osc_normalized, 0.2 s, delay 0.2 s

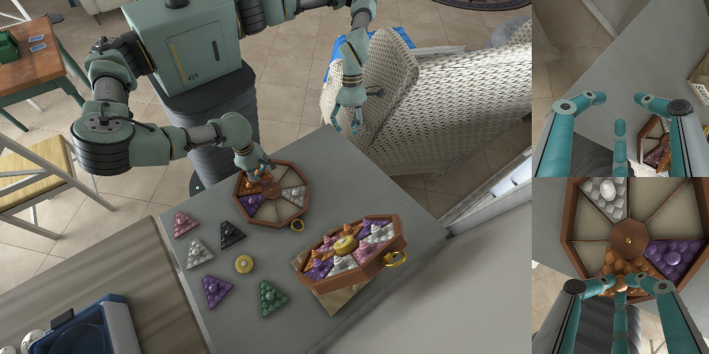R 397 -1 81, 3 20 -98, -16 -97 -20, 16, tips 0 -16 146, 13 8 146, -14 8 146. L 455 348 134, 36 -10 -93, 90 -24 38, 46, tips 0 31 146, 27 -16 147, -27 -16 147. Base. Camera 792 -199 763, -45 26 -85, 55 83 -3

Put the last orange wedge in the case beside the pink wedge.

[0.007, 0.112, -0.050, 0.006, 0.010, 0.238, 0.98, 0.000, 0.000, 0.000, 0.000, 0.000, 0.000, 0.000, 0.000, 0.000, 0.000, 0.000, 0.000, 0.000, 0.000, 0.000, 0.35, 0.000, 0.000, 0.000, 0.000, 0.000, 0.000, 0.000, 0.000, 0.000, 0.000, 0.000, 0.000]
